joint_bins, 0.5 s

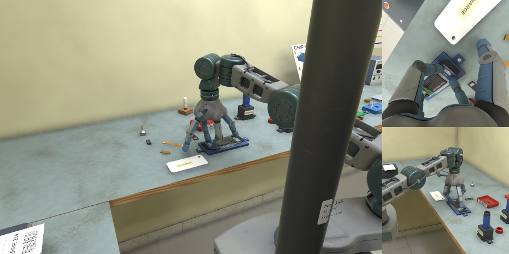R joints 102 -124 66 19 -21 96 38, 509 52 32, 1 -4 -100, 100 10 0, 28, tips 0 -21 157, 98 0 155, 0 26 157, -99 0 155. Torso joints 464. Base. Camera -247 356 465, 87 -26 -42, -30 -95 -3

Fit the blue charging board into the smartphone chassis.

128 128 128 128 128 128 128 79 128 113 131 144 128 117 128 144 132 112 128 116 128 128 128 128
